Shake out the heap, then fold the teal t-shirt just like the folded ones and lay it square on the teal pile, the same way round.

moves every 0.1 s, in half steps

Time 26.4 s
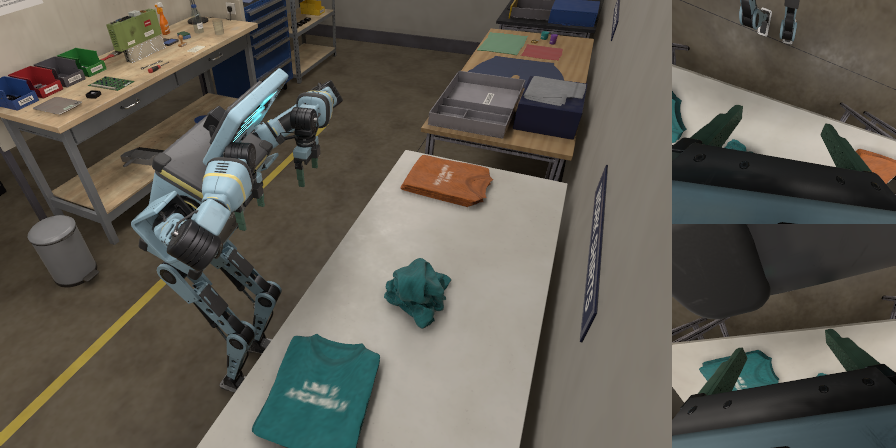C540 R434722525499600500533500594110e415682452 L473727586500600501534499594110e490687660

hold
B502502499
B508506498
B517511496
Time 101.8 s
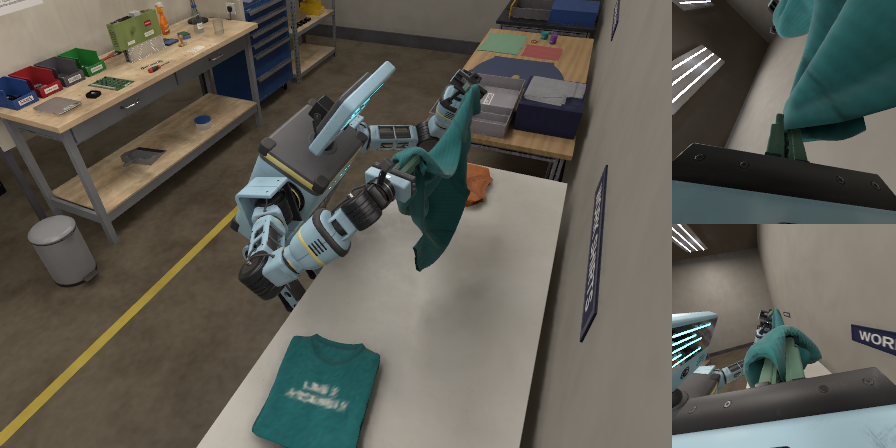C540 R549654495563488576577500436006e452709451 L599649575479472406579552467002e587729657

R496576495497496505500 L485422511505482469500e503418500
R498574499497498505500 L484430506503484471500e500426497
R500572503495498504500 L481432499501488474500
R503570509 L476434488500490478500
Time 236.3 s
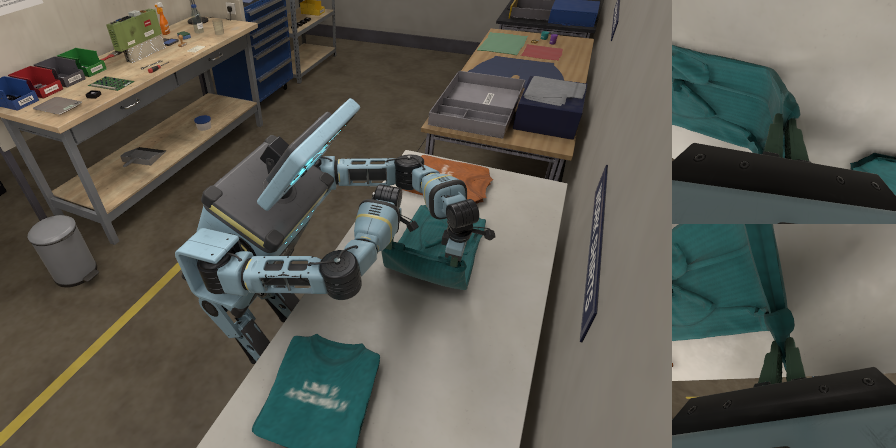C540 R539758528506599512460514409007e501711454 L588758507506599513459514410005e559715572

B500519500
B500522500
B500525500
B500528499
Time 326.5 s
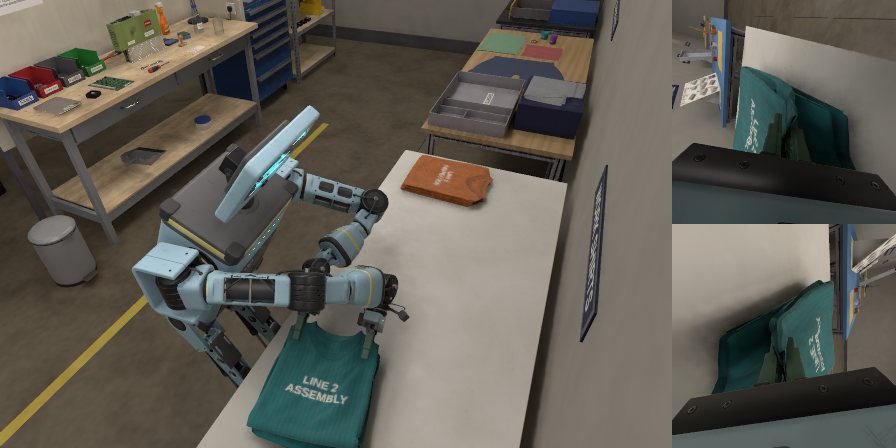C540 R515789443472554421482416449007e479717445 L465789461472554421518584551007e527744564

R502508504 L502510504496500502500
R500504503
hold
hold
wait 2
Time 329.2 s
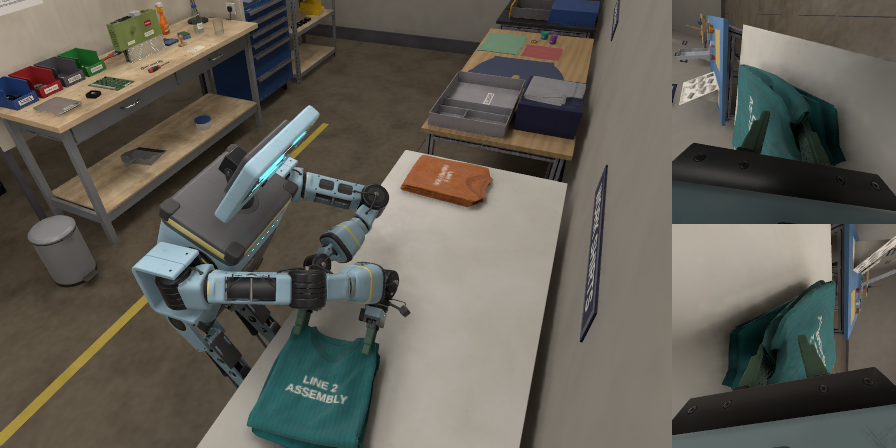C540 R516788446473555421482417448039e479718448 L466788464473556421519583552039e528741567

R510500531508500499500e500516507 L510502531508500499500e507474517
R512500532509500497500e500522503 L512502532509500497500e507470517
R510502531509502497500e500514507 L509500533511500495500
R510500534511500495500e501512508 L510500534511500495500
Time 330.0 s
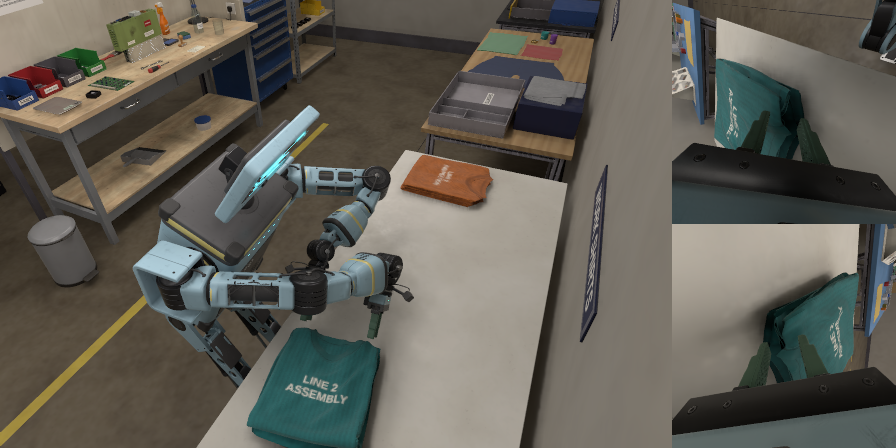C540 R521788462475569432477427435039e479725452 L471788480477569432523572565039e530728575

R508490527512500496500 L508490527511502495500
R507482522512500496500 L506482523512502496500
R507474522513500495500 L505474521515500496500
R504470515512500494500e501462491 L504470515513500495500
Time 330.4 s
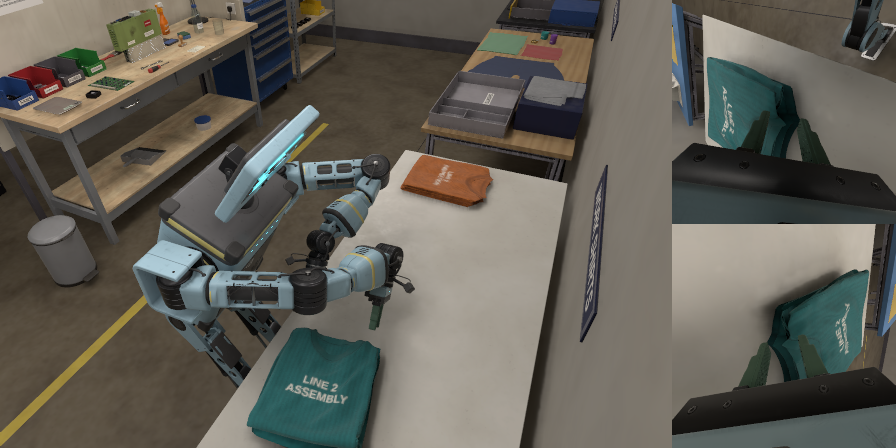C540 R523783467478576439475435428039e479723451 L473783485479576439526565572039e530717575

R501470508511500495500e500452490 L500472510512500496500
R502470504511500498500 L499472504509500497500e494440484
R502470501511500498500 L499470502509500497500e491442482
R500470503509500497500 L499470502509500497500
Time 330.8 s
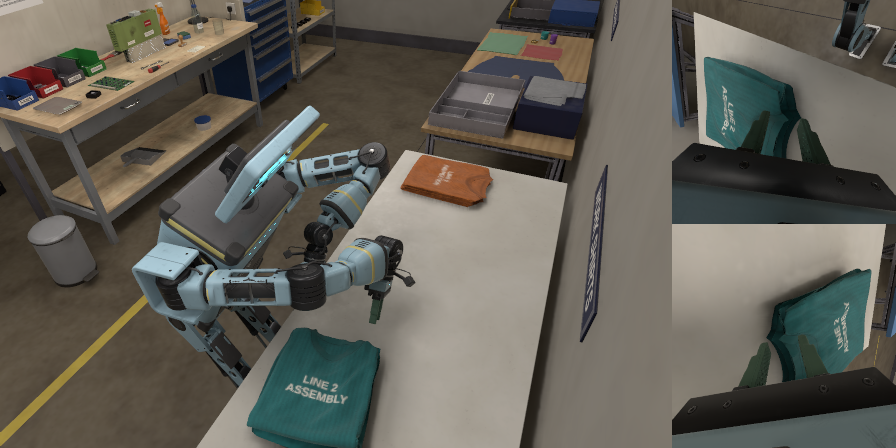C540 R523778468480580444473441424039e479715447 L473778486481581444527559576039e529704572

R500468503508500496500e494468484 L500470500509500497500
R500474503509500497500e496468488 L500472503509500497500
R502466501509500497500e493468483 L500468503509502497500
R502466501509500497500e493474483 L499468502509502497500
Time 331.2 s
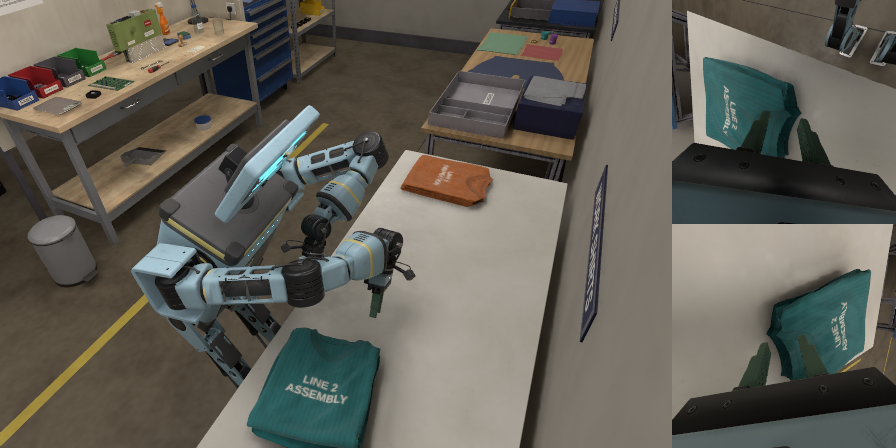C540 R523770468482585451472448420039e478708444 L473770486483585451529552580039e526693570

R500470503509500497500e493478483 L499468502509500497500
R502470501509500497500 L502470501509500497500
R499474502507500497500 L500476503508500499500e483466496
R499480502504500498500 L500480500506500499500
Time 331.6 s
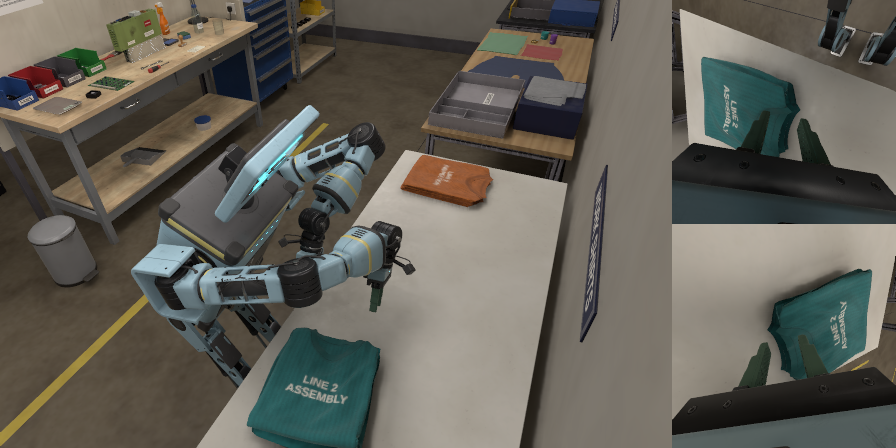C540 R524764469485588456470453417039e476704441 L473764487485589456529546584039e522684569

R500488500503500500500e497484498 L500488500504500498500
hold
hold
L500500500
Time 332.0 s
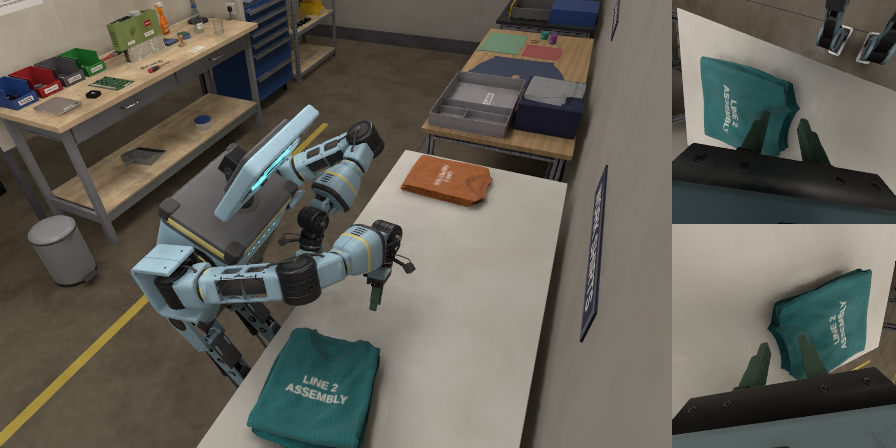C540 R523763469485589457471454416039e476702440 L473763487486589458530545584039e521682568

hold
R500498500501500498511 L500498500500500500510
R498490499504500498500 L500490500503500500500
R498478496509500497526 L500478497508500496533
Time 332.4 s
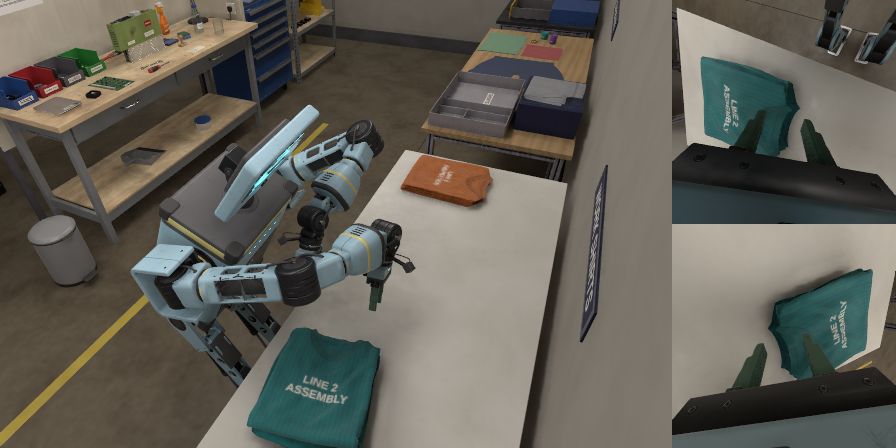C540 R523761469486590459470456415057e476701439 L473761487486590459530543585056e521682568

R497462493516500494500 L496464492515500493500
R498450489520500492535 L495452489521500495536
R496444488523500492500e477470452 L495444489522502493500
R497446491522500493500e476472457 L496446492522502493500e491492472
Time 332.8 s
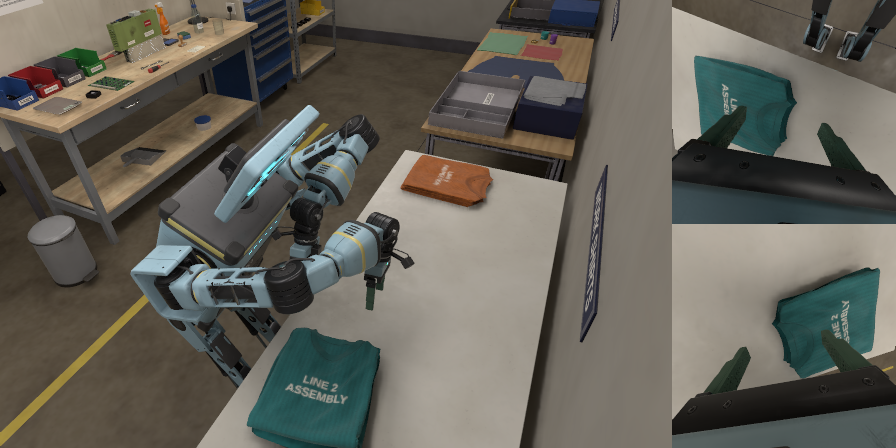C540 R523750466491596473468472410099e472696430 L473750484491596473533529590100e517675563

R496466495513500495500 L495468497e513530475
R500490500 Le529554486
L504500501500500500500e531562490
Le530564489
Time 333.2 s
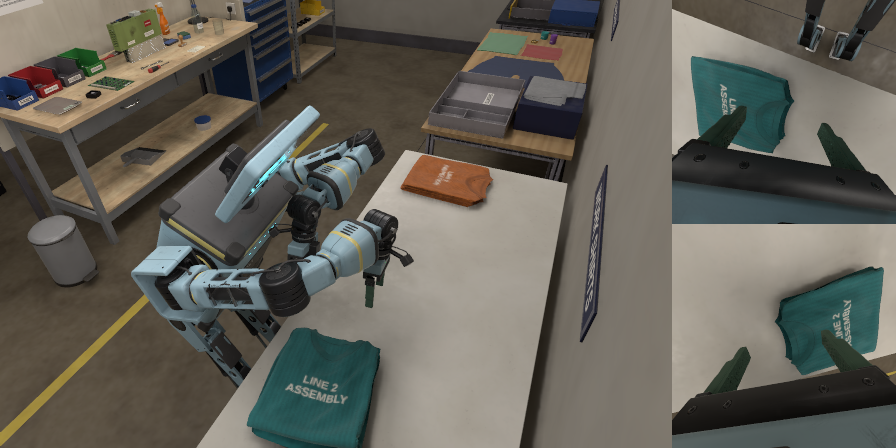C540 R523748466492597477467476409099e470694427 L472748484491597477533525591100e521684560

Le525564486
L500500500e522564486
L502502501500498500500e520570485
Le515566479
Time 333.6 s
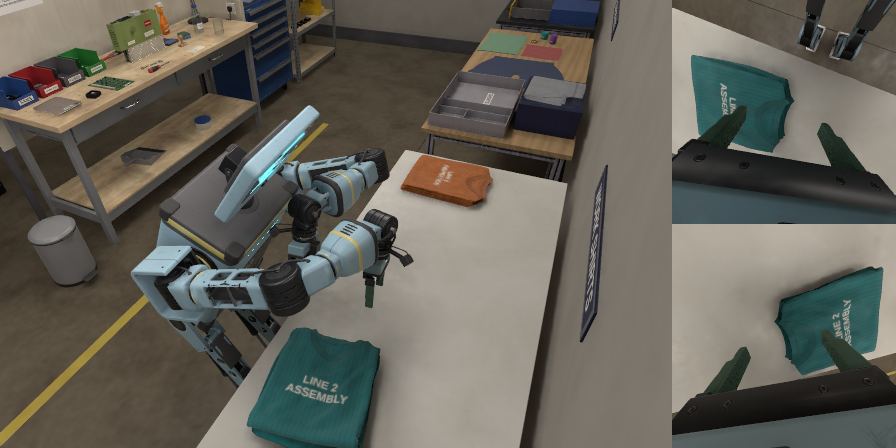C540 R523748466492597477467476409099e470694427 L472748484492597476532525591100e526699557

Le509568477
R498496499502500501510 L500498500501500498510e507568473
R500492497504500501500 L501492498504500498500e498532474
R500484497507500497500 L500484497507500497500
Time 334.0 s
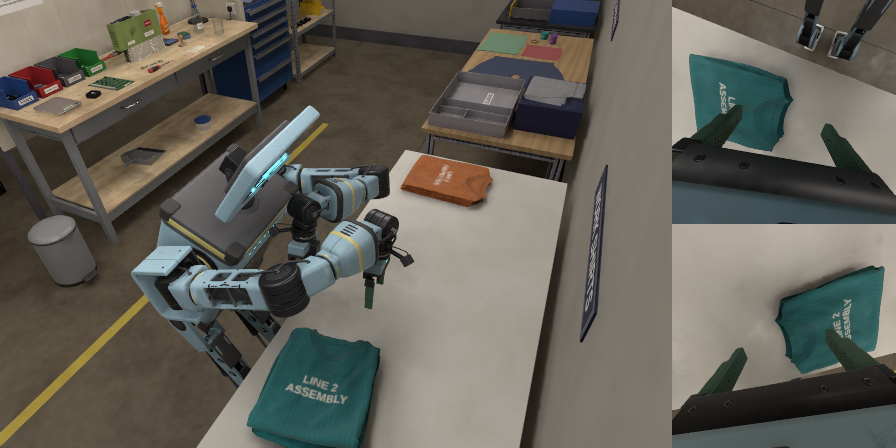C540 R523747466492597479468478408109e469694426 L472746484493597478533523592110e528710552

R498484499 L498486496
R498494499
hold
hold
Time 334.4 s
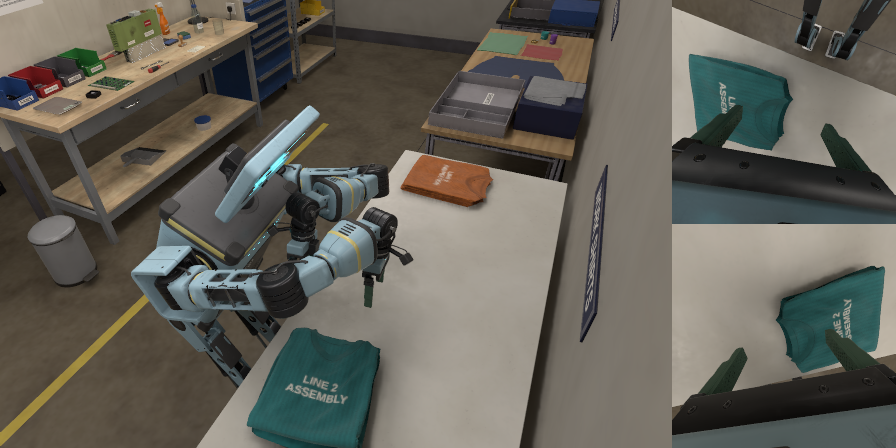C540 R523745466493598480467479408109e469693425 L472745483493598480533522592110e527708550

hold
hold
B498500500
B490500500
L499500502 B480500500
